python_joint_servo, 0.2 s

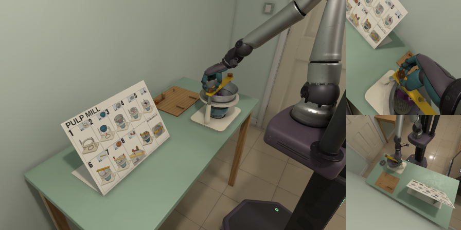R joints 38 21 45 122 22 12 -52, 480 87 213, 0 0 -100, 83 55 0, 17, tips 9 31 123, 25 65 126, 5 62 124, -10 43 56, -22 42 51. Torso joints 725. Base. Camera -158 860 719, 64 -53 -56, -64 -77 1
arm.servo_j([0.656, 0.363, 0.787, 2.125, 0.380, 0.203, -0.916])
arm.gripper.move(0.017)
arm.move_thumb(0.009, 0.031, 0.123)
arm.move_index(0.025, 0.065, 0.126)
arm.move_middle(0.005, 0.062, 0.124)
arm.move_ring(-0.010, 0.043, 0.056)
arm.move_little(-0.022, 0.042, 0.051)
torso.move(0.725)
base.move(0.000, 0.000, 0.000)

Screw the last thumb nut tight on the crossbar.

arm.servo_j([0.645, 0.354, 0.782, 2.132, 0.384, 0.197, -0.903])
arm.gripper.move(0.004)
arm.move_thumb(0.009, 0.030, 0.123)
arm.move_index(0.025, 0.066, 0.126)
arm.move_middle(0.005, 0.063, 0.124)
arm.move_ring(-0.011, 0.043, 0.056)
arm.move_little(-0.021, 0.041, 0.051)
